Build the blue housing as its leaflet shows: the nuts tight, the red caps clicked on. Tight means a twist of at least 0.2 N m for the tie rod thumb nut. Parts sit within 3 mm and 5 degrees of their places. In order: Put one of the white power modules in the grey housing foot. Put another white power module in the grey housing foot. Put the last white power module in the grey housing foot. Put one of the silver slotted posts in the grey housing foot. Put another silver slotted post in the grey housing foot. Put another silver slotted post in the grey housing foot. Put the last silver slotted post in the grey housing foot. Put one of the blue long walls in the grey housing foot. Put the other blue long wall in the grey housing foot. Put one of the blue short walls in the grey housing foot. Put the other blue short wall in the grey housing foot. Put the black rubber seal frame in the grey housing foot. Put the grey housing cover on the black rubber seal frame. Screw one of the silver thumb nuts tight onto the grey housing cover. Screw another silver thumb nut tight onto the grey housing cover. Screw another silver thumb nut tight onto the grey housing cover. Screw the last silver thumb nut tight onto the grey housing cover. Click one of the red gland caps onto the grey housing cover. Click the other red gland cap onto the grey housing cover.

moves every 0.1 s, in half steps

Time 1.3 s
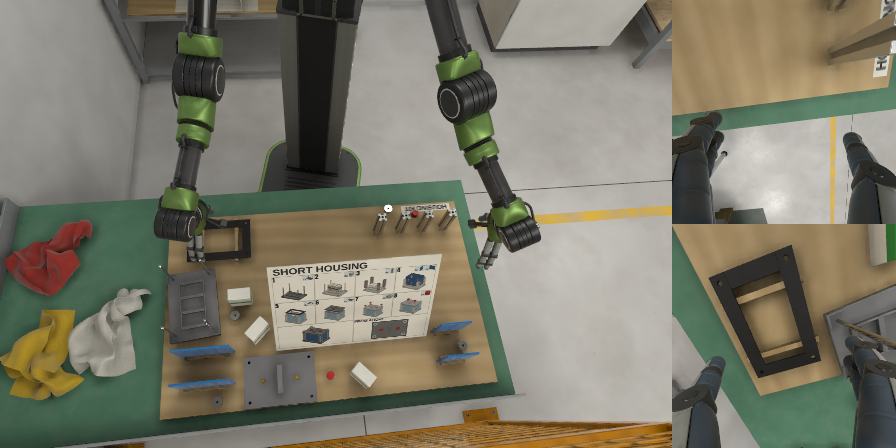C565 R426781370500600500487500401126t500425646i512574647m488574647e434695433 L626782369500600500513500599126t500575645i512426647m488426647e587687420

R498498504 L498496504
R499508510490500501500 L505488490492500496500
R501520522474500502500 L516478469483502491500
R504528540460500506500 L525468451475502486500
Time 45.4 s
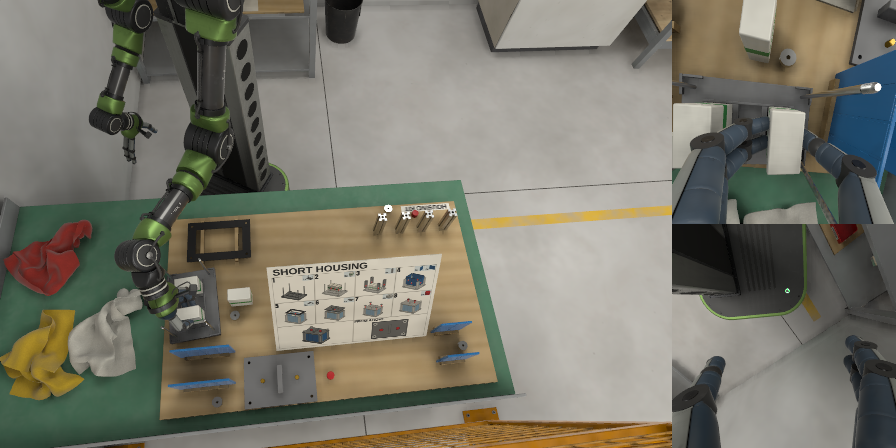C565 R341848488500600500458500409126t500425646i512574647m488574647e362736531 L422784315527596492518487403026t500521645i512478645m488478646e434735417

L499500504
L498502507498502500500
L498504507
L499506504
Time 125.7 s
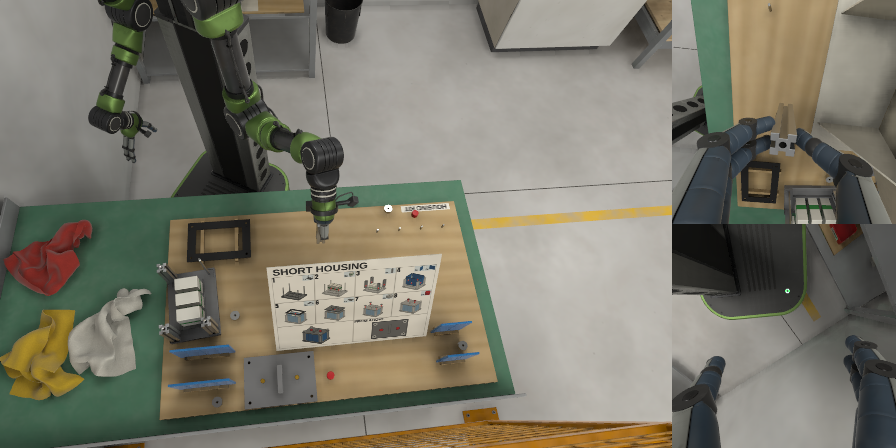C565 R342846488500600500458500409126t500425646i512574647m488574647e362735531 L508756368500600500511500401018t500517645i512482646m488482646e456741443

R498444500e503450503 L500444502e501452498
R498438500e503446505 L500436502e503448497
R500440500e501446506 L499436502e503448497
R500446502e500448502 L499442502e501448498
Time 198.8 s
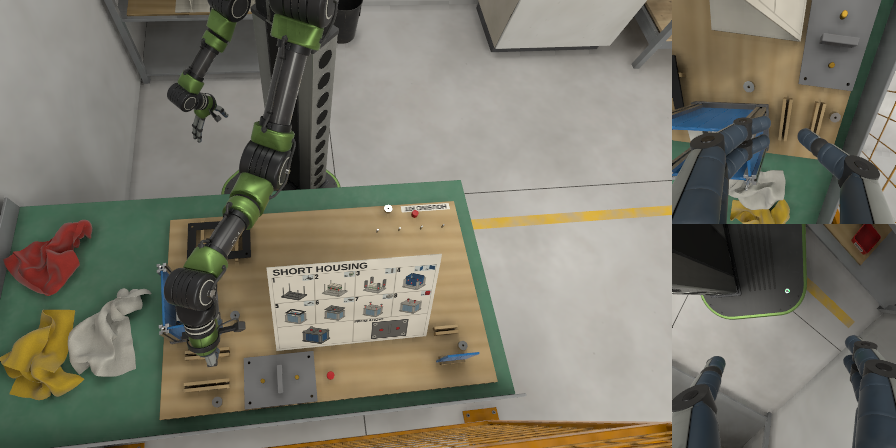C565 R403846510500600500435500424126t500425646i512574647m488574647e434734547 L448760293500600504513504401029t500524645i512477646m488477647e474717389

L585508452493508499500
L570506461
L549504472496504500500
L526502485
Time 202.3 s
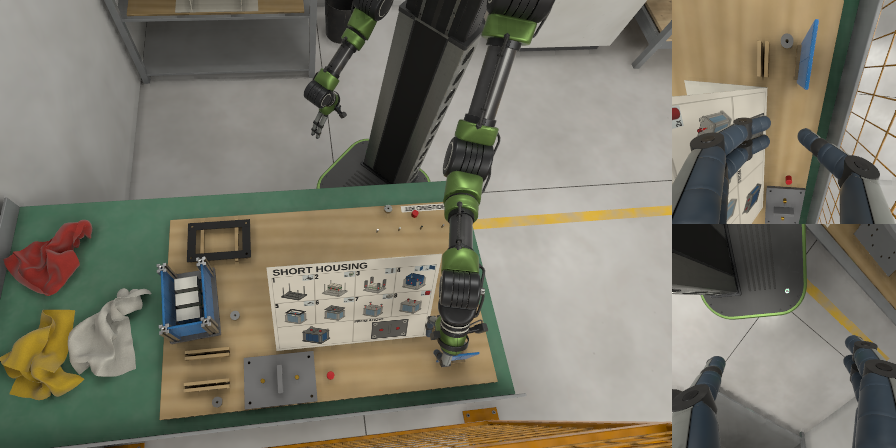C565 R518846520500600500436500423126t500425646i512574647m488574647e548734556 L580762294500600500509500400029t500524645i512477646m488477647e596715395

B477523501
B483517501
B489511500
hold
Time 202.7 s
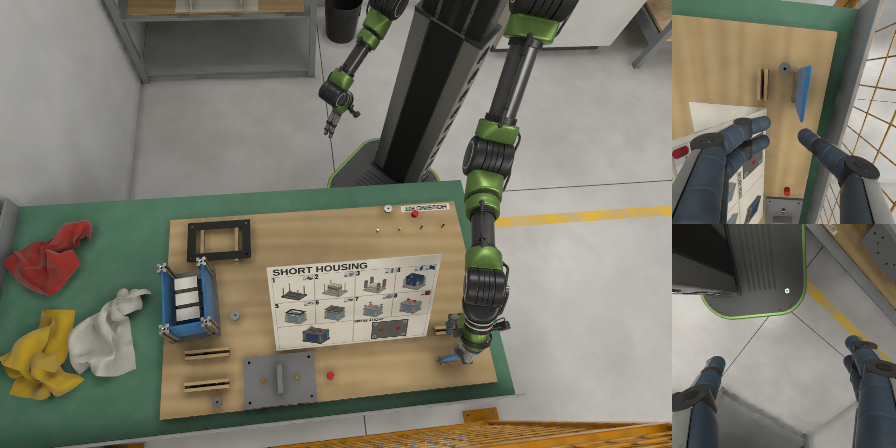C565 R528846521500600500436500423126t500425646i512574647m488574647e559734557 L590762295500600500509500400029t500524645i512477646m488477647e607715397

hold
hold
L523492488 B500500500
L555488475
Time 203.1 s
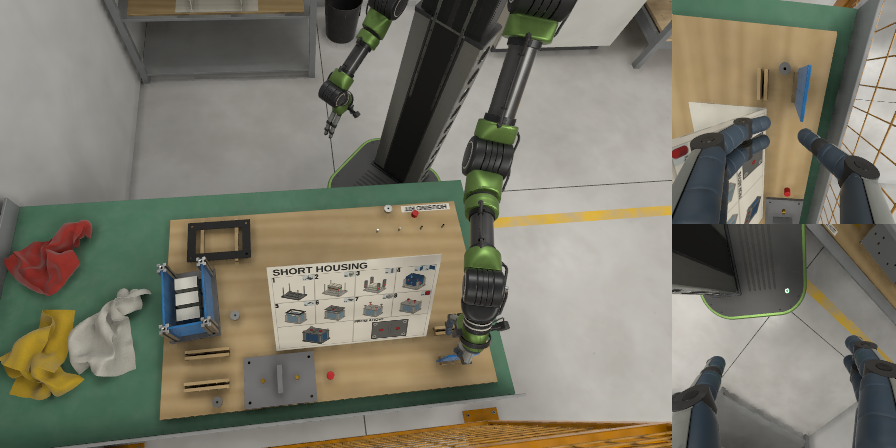C565 R528846521500600500436500423126t500425646i512574647m488574647e559734557 L590762295500600500509500400029t500524645i512477646m488477647e608715396

L571498468
L566516471
L540532481
L518540490
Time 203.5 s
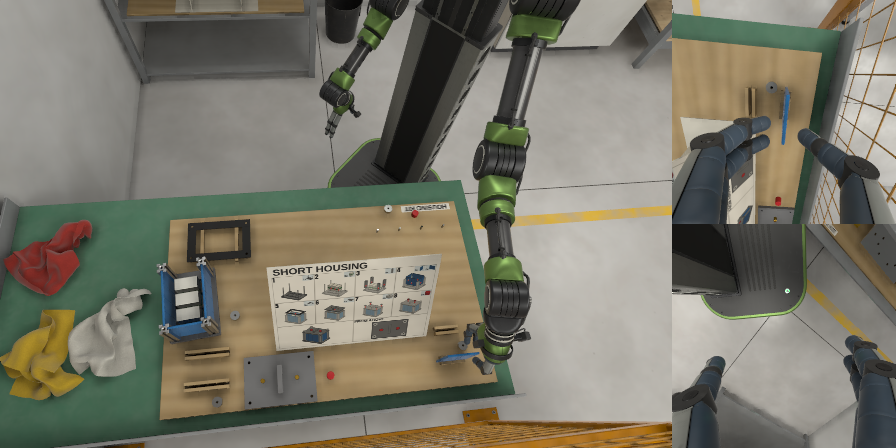C565 R529846521500600500436500423126t500425646i512574647m488574647e560734557 L602764289500600500509500400029t500524645i512477646m488477647e612712392

L502534499
L499522503
hold
hold
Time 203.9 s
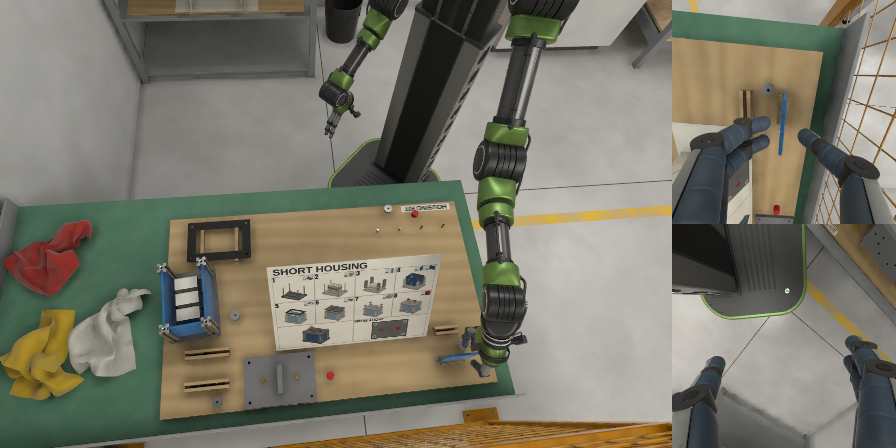C565 R529846521500600500436500423126t500425646i512574647m488574647e560734557 L602769289500600500509500400029t500524645i512477646m488477647e612712392

hold
hold
L499498503
L499500503t500496500i500503500m500504500
L500512504500498500500t500495500i500504500m500505500
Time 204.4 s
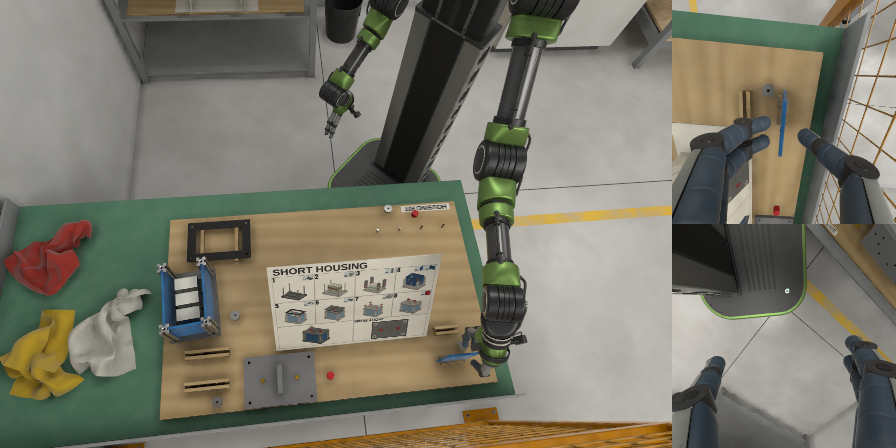C565 R529846521500600500436500423126t500425646i512574647m488574647e560734557 L602769289500600500509500400028t500523645i512478646m488478647e612712392

L500526504t500495500m500505500
L500540504t500495500i500504500m500505500
L499544503t500495500i500504500m500505500
L501538502t500495500i500504500m500505500
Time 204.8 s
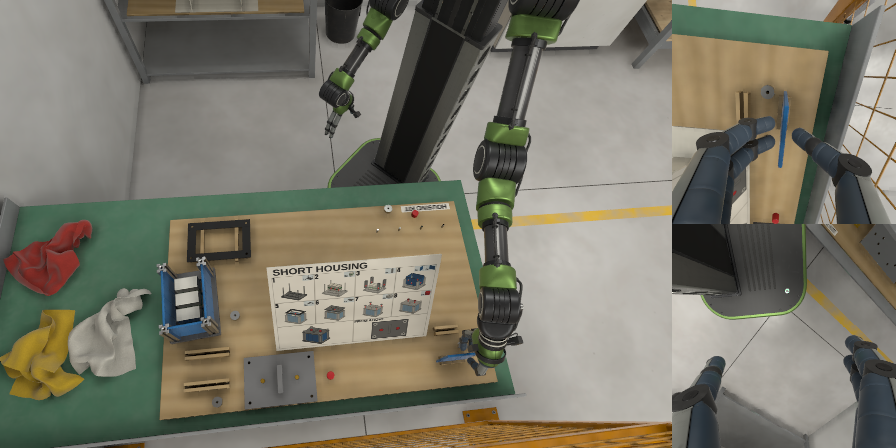C565 R529846521500600500436500423126t500425646i512574647m488574647e560734557 L602775289500600500510500401016t500517645i512483646m488484647e612711392

L501530502t500495500i500504500m500505500
L502520504t500495500i500504500m500505500
L500512504t500495500i500504500m500505500
L500506504t500495500i500504500m500505500
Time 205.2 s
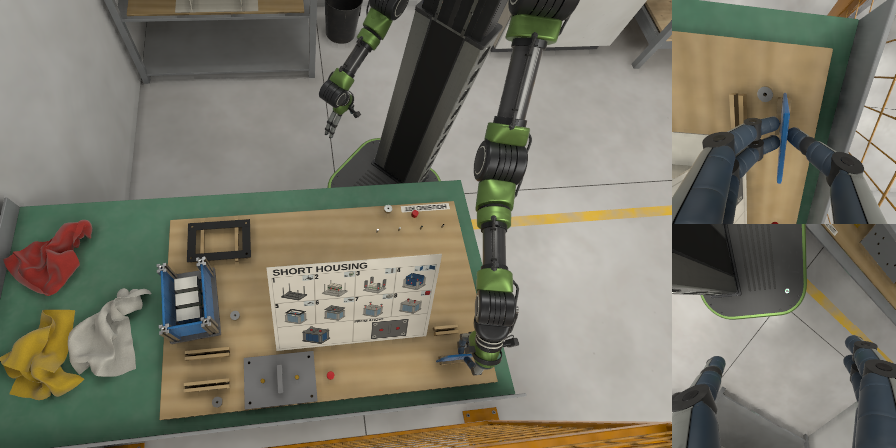C565 R529846521500600500436500423126t500425646i512574647m488574647e560734557 L602779289500600500510500401005t500511646i512487646m488489647e612711391

Lt500501500i500504500m500501500
L499500503t500501500i500504501
Li500504500m500500499
Lt500499500i500501500m500502500
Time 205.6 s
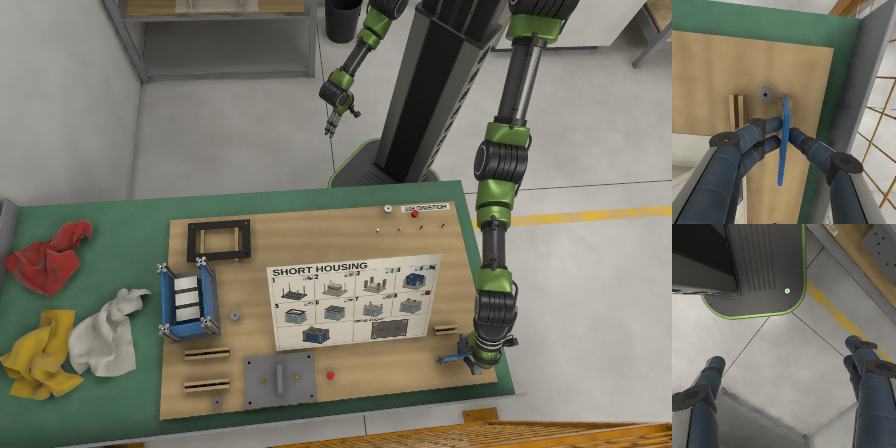C565 R529846521500600500436500423126t500425646i512574647m488574647e560734557 L602780289500600500510500401004t500512646i512490647m488490647e612711391

Lt500487494i500508496m500510496
Lt500477487i500516491m500519491
Lt500470481i500523487m500524487
Lt500472482
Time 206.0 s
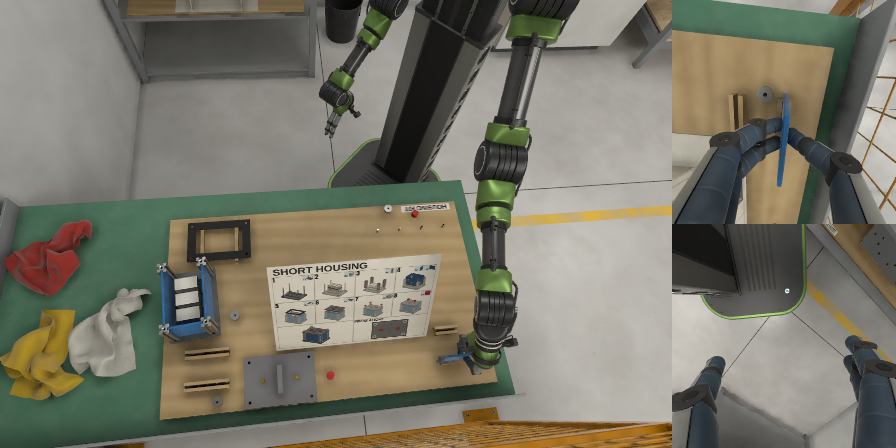C565 R529846521500600500436500423126t500425646i512574647m488574647e560734557 L602780289500600500510500401000t500509644i512492646m488492646e612711391

Lt500473483
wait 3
L499466503
L498436505
L486412519
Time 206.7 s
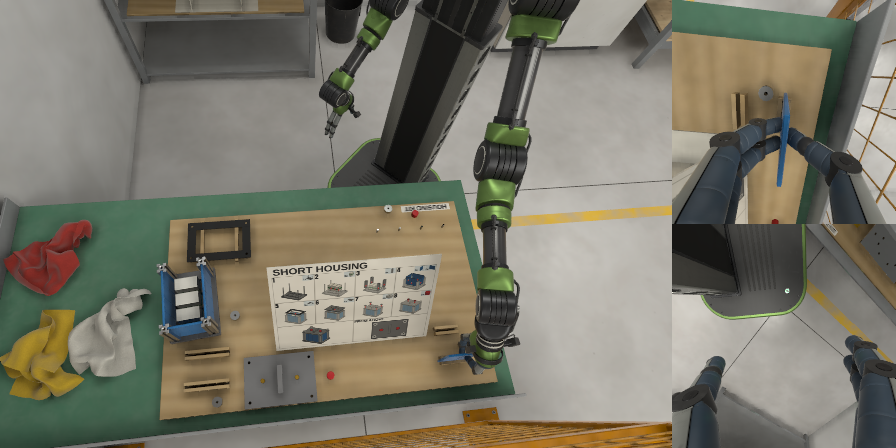C565 R529846521500600500436500423126t500425646i512574647m488574647e560734557 L602776289500600500510500401000t500508644i512492646m488492646e612711392

L470408537501498502500
L452416554
L445426562
L445438562503498501500
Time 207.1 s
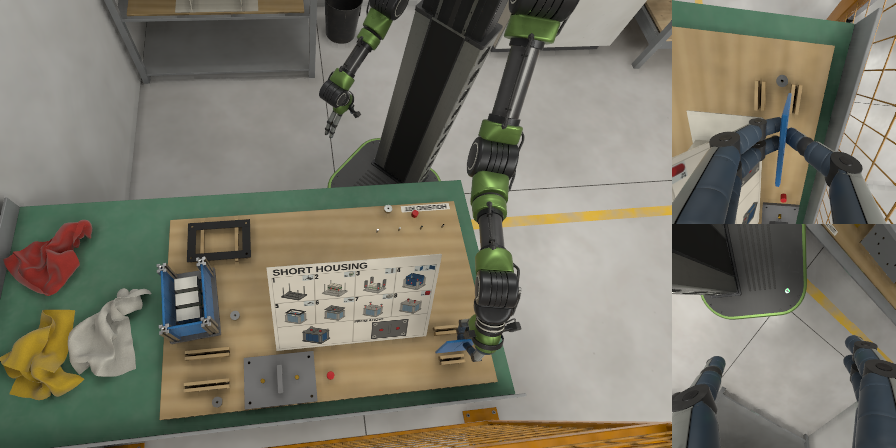C565 R529846521500600500436500423126t500425646i512574647m488574647e560734557 L596762296499600500511500401000t500508644i512492646m488492646e610717398

L449448557
L458458548503498501500
L465468540
L479478525
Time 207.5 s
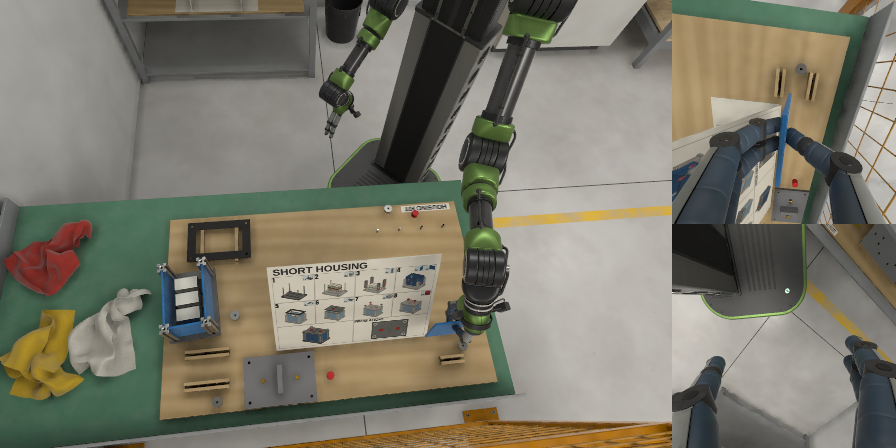C565 R529846521500600500436500423126t500425646i512574647m488574647e559734557 L588754304499600501512501401000t500508644i512492646m488492646e607720402

Lt500474485m500524487
hold
hold
hold
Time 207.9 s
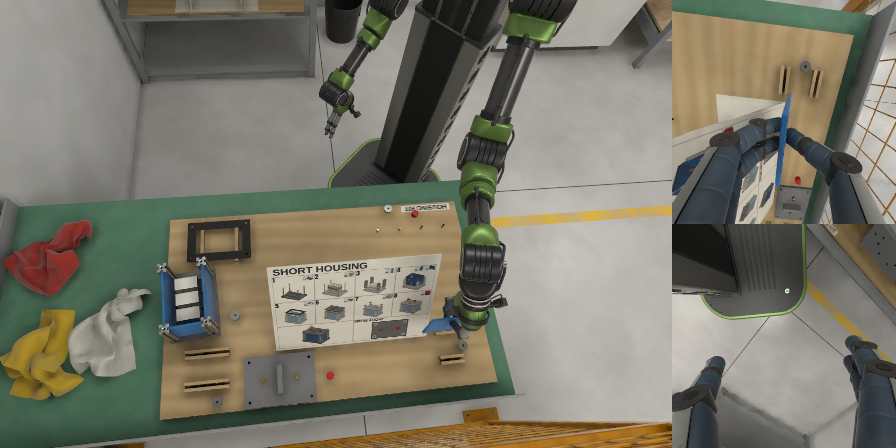C565 R529846521500600500436500423126t500425646i512574647m488574647e560734557 L587753306499600501512501401000t500508644i512492646m488492646e607720403

B501499500
B505495500
B511488500
B518481500
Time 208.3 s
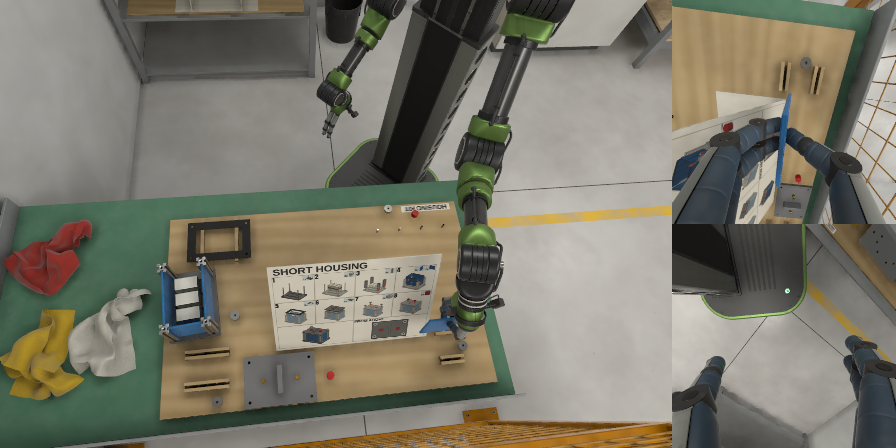C565 R525846521499600500437500423126t500425646i512574647m488574647e556734557 L584753306499600501512502401000t500508644i512492646m488492646e603720403

B524475500
B530470500
B535465500
B539460500
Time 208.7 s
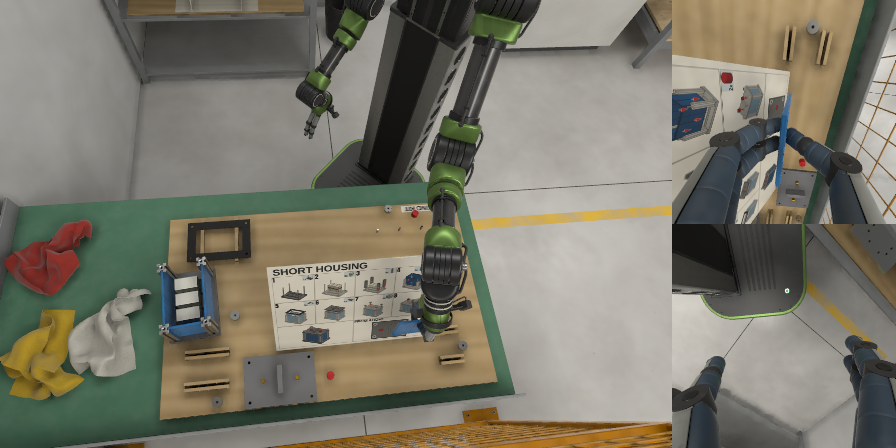C565 R506846519500600500436500423126t500425646i512574647m488574647e540734555 L564753304499600501512502401000t500508644i512492646m488492646e586720401

B542456500
Lt500475485m500525486 B545453500
L497496504 B548451500
B550449500
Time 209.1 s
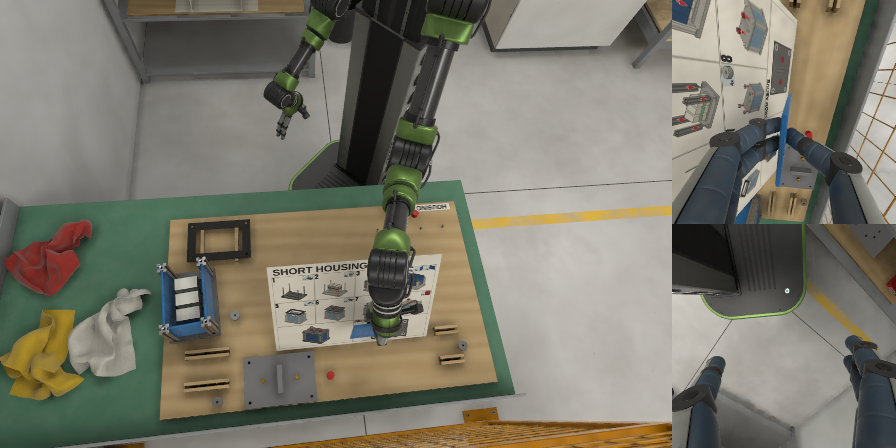C565 R482846517500600500436500423126t500425646i512574647m488574647e512734553 L540753302499600501512502401000t500508644i512492646m488492646e559720399

B550448500
B550448500
B550449500
B549451500
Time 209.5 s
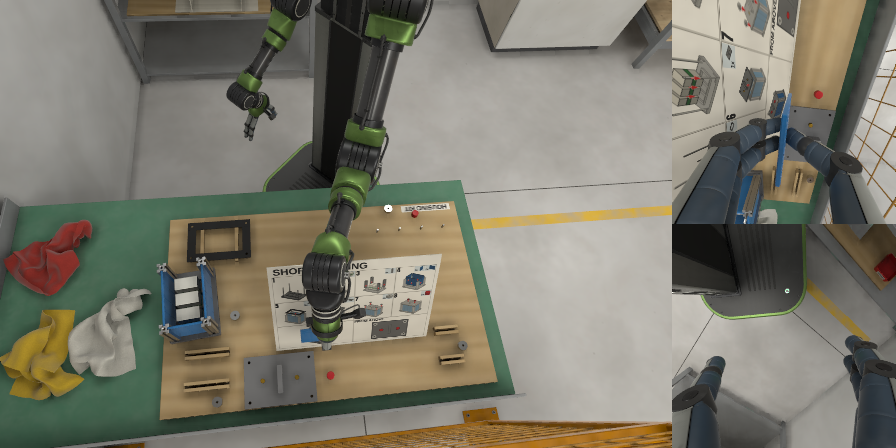C565 R447846514500600500436500423126t500425646i512574647m488574647e482734551 L505753299499600501512501401000t500508644i512492646m488492646e529720397

B546453500
B543456500
B539459500
B535464500
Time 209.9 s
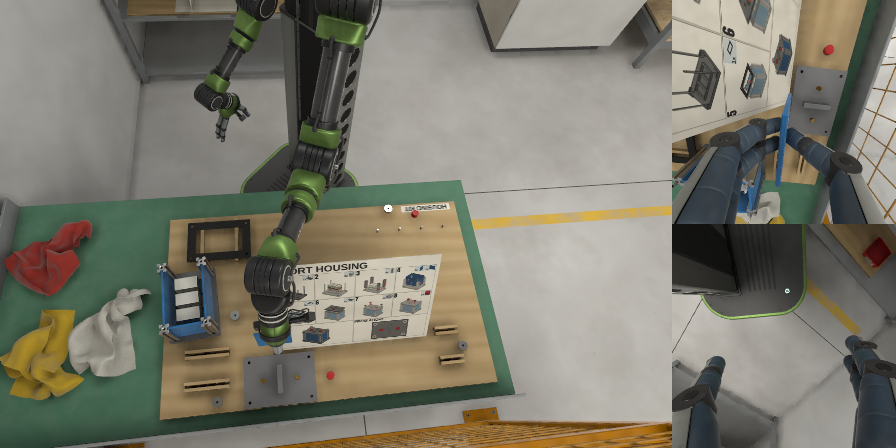C565 R422846512500600500436500423126t500425646i512574647m488574647e456734549 L480753297499600501512501401000t500508644i512492646m488492646e503720394

B530469500
B525475500
B519480500
B513487500
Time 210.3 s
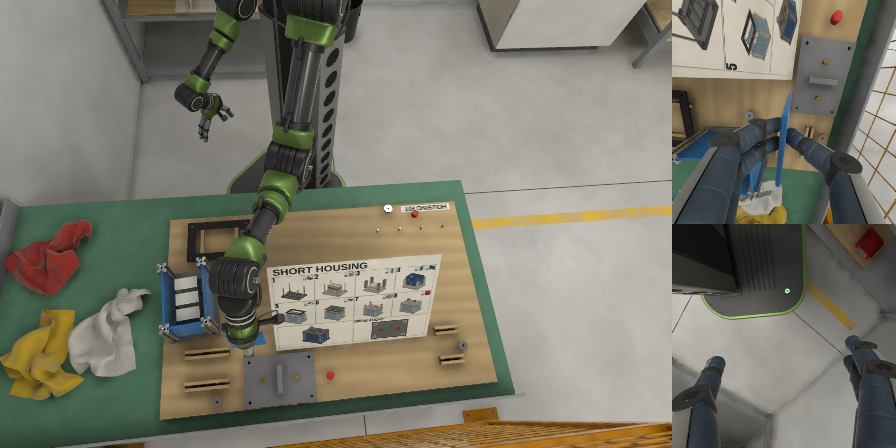C565 R408846511500600500436500423126t500425646i512574647m488574647e440734548 L466753296499600501512501401000t500508644i512492646m488492646e487721393

B506493500
hold
hold
hold
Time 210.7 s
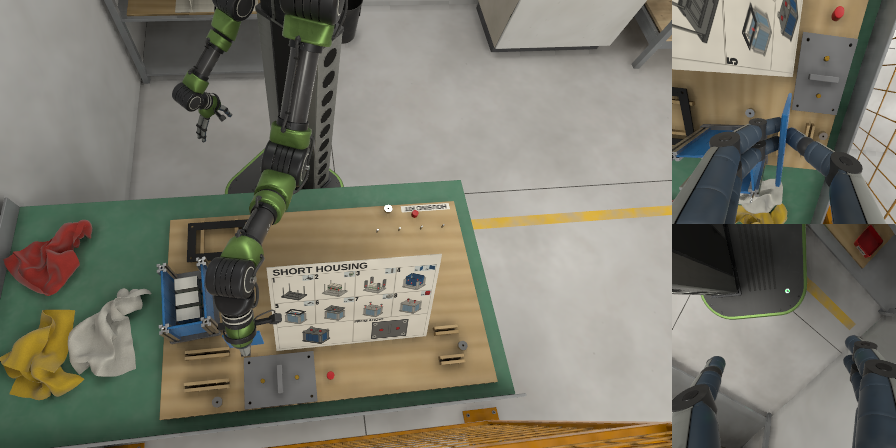C565 R407846511500600500436500423126t500425646i512574647m488574647e438734548 L465753296499600501512501401000t500508644i512492646m488492646e485721393

hold
hold
hold
Lt500476486i500523487m500526485
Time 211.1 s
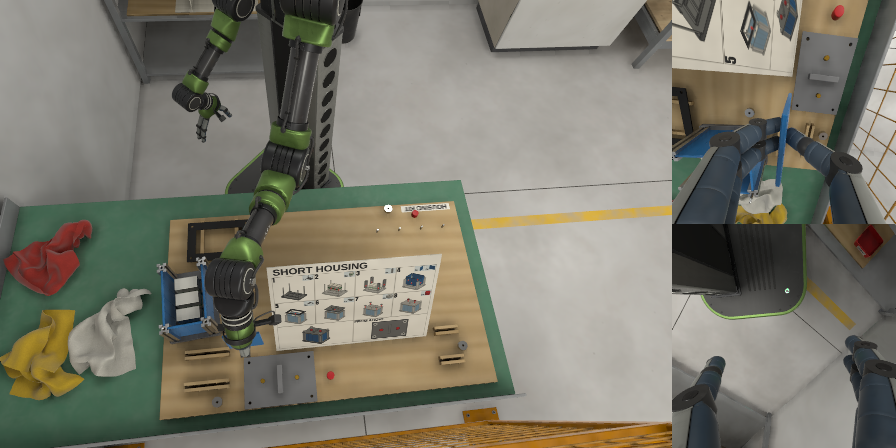C565 R407846511500600500436500423126t500425646i512574647m488574647e438734547 L465753296499600502512502401000t500508644i512492646m488492646e485720393

hold
hold
hold
hold
hold
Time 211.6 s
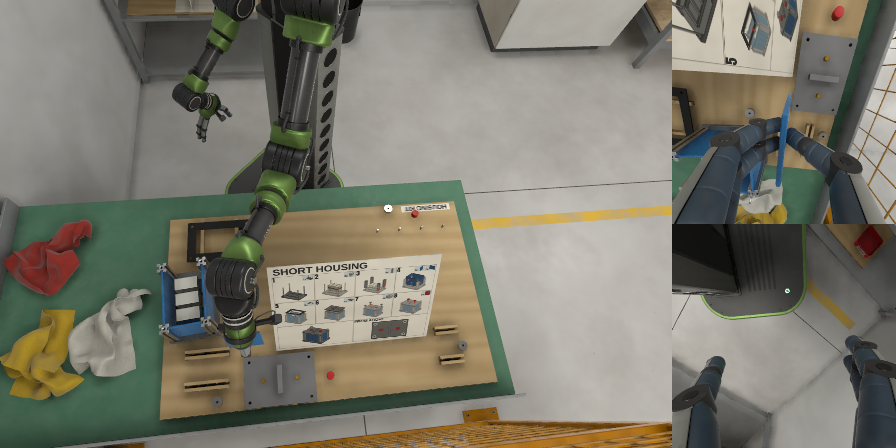C565 R407846511500600500436500423126t500425646i512574647m488574647e438734547 L465753296499600501512502401000t500508644i512492646m488492646e485720393

L490476528
L480456554500498500500
L466436580500496500500
L454430591
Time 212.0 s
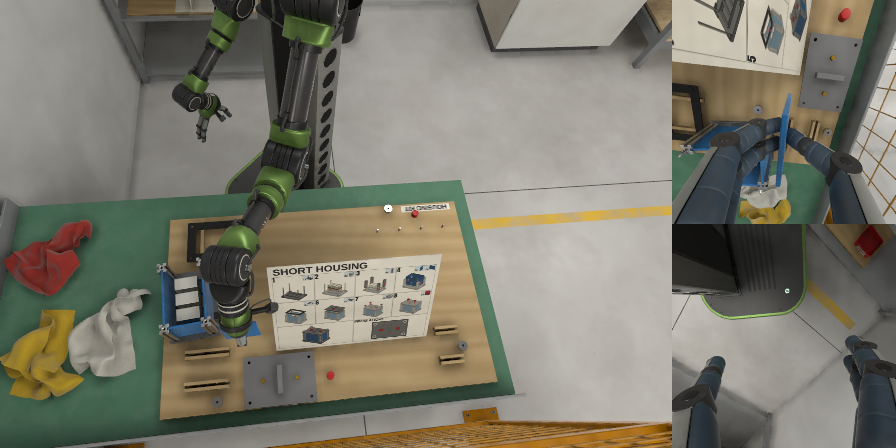C565 R407846511500600500436500423126t500425646i512574647m488574647e438734547 L462747303499600501513501401000t500508644i512492646m488492646e484723397

L442434593502496499500
L428444594502496499500
L418460593504496500500
L410470590503496501500
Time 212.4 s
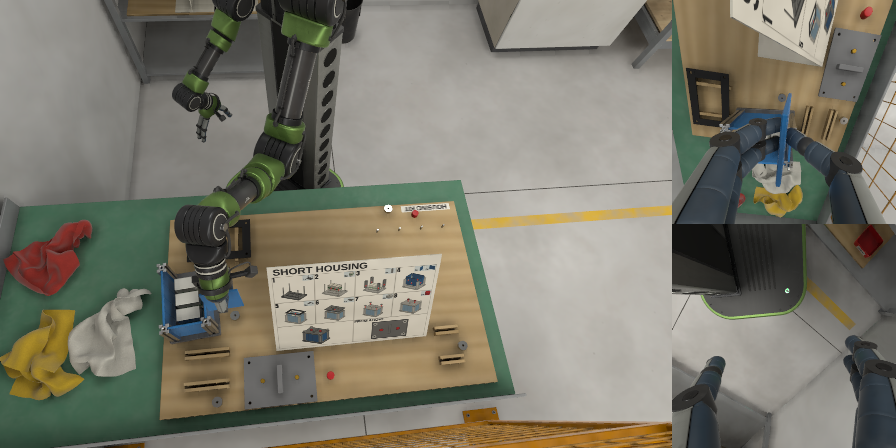C565 R407846511500600500436500423126t500425646i512574647m488574647e438734547 L451737318499600501515501401000t500508644i512492646m488492646e479726403

L407478588504496503500
L404484587
L403490585505498502500
L405498581505498502500
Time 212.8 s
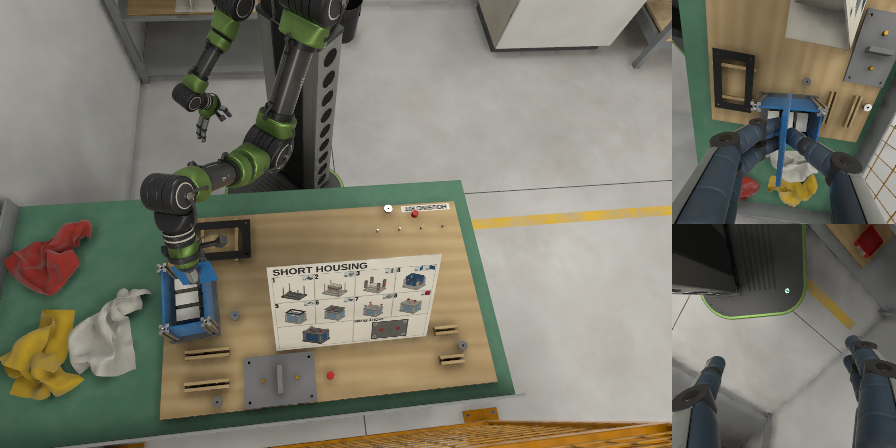C565 R407846511500600500436500423126t500425646i512574647m488574647e438734547 L434735333498600503517503402000t500508644i512492646m488492646e472727408

L415506574
L427514563504498503500
L450526546504498503500
L470534528
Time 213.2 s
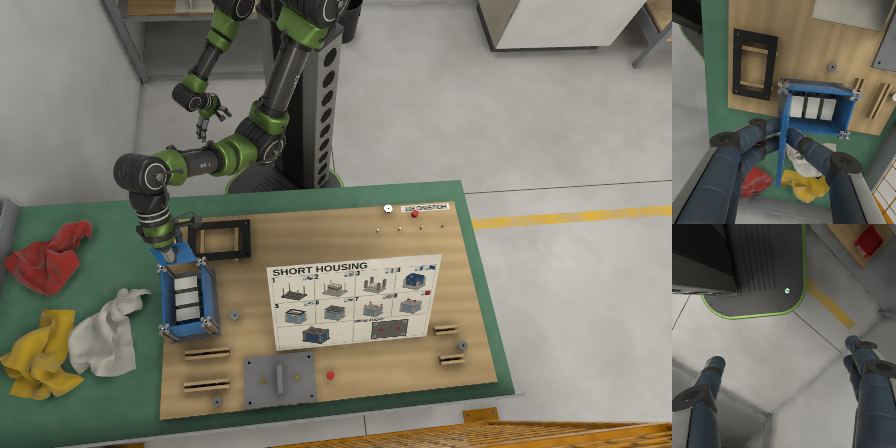C565 R407846511500600500436500423126t500425646i512574647m488574647e438734547 L421737344497600505518505402000t500508644i512492646m488492646e467727413

L487532514
L497524506
Lt500476487i500524486
hold
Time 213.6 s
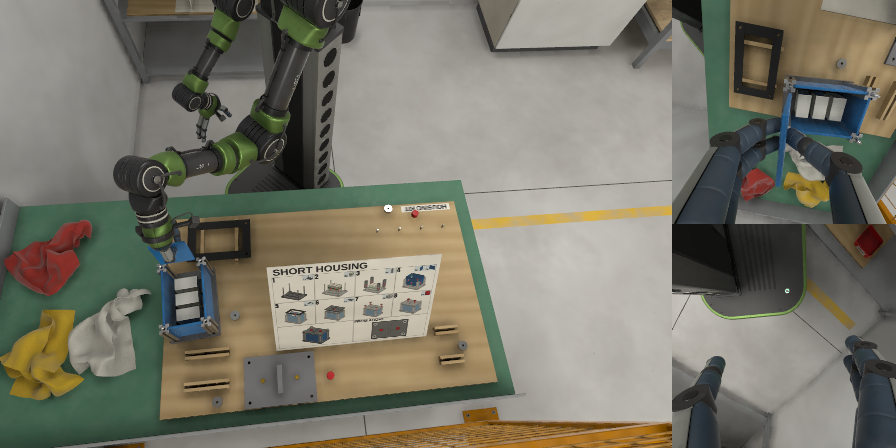C565 R407846511500600500436500423126t500425646i512574647m488574647e438734547 L419742346497600506519506402000t500508644i512492646m488492646e468728415

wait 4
L503498501
hold
hold
L502506499503500501500
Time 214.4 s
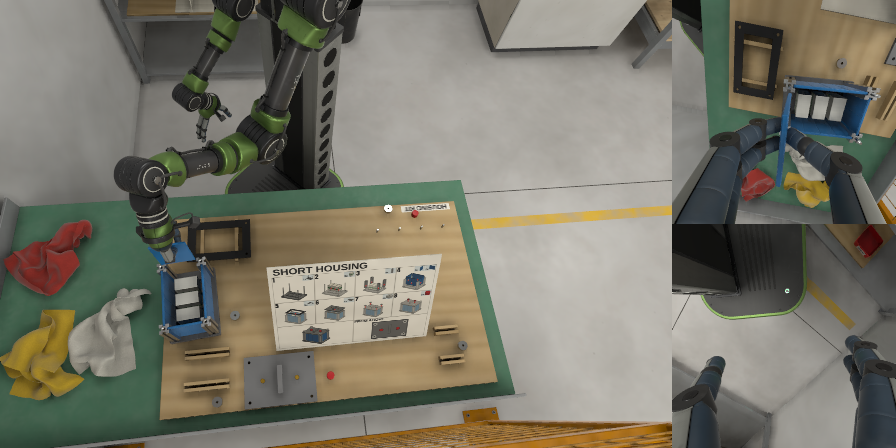C565 R407846511500600500436500423126t500425646i512574647m488574647e438734547 L419742346497600506519506402000t500509644i512492646m488492646e468728415

L502514499
L500522500505500502500
L501524502
L501522502
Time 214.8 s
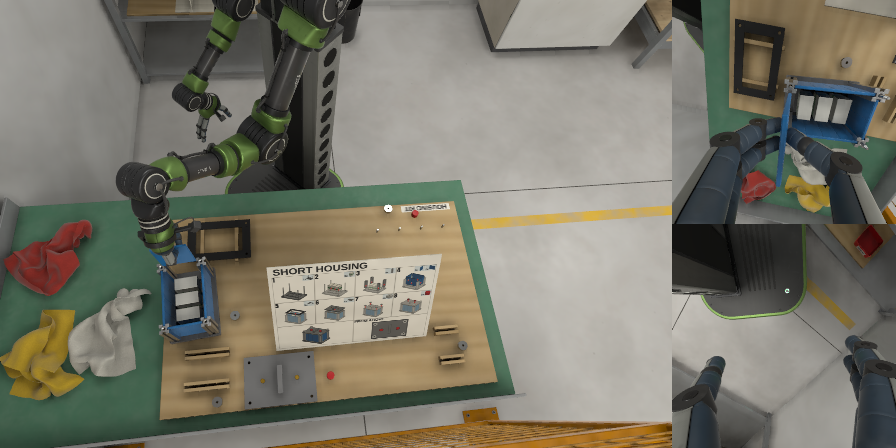C565 R407846511500600500436500423126t500425646i512574647m488574647e438734547 L419746345496600508519509402000t500509644i512492646m488492646e469729415

L502516504
L502510504
L501506502
hold
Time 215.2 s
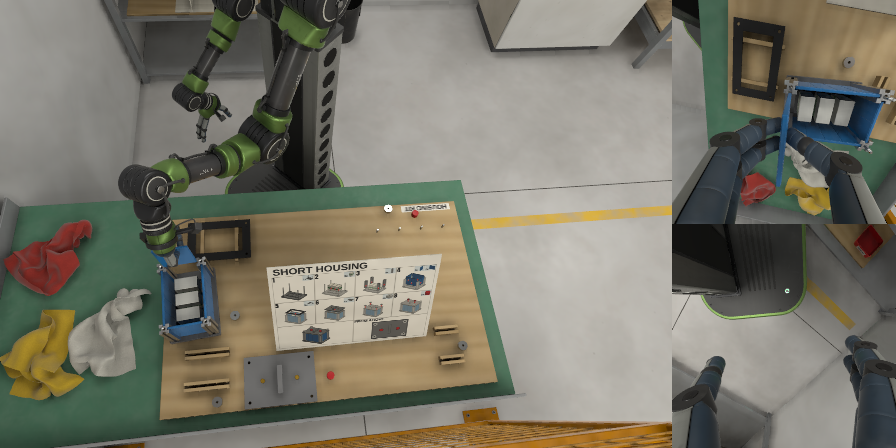C565 R407846511500600500436500423126t500425646i512574647m488574647e438734547 L419748345496600508519509402000t500509644i512492646m488492646e469729416

hold
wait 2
L501500502t500476487m500526484
L501502502501500497500
L501504502
